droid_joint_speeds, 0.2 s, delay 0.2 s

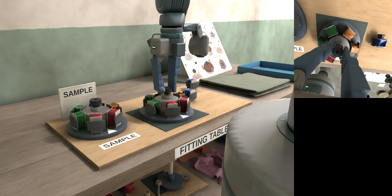R joints 19 37 112 1 31 167, 512 -163 90, 0 0 -100, -11 -99 0, 29. Torso joints 250. Camera -17 343 292, 75 -59 -31, -62 -78 -1

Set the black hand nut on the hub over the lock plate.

[0.00, 0.00, 0.00, 0.01, 0.00, -0.04, 0.56, 0.000]
